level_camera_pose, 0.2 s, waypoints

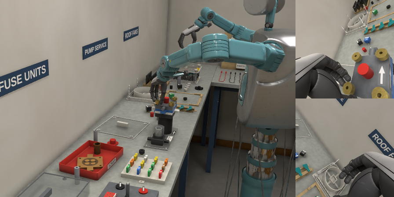R 249 354 2038, 0 100 0, -100 0 0, 36, tips 14 21 124, 24 72 125, 6 73 125. L 70 518 1528, 1 100 -2, 51 -2 -86, 30, tips 16 -25 124, 24 -69 126, 6 -69 125. Base. Camera 699, 1 32 95, 100 -4 0
R562588759500600500400500500036t500500500i500500500m500500500 L517629632501600498551498414030t500500500i500500500m500500500 B500500500

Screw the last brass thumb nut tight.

R562588760500600500400500500036 L518629632502600499572498430030m500500501
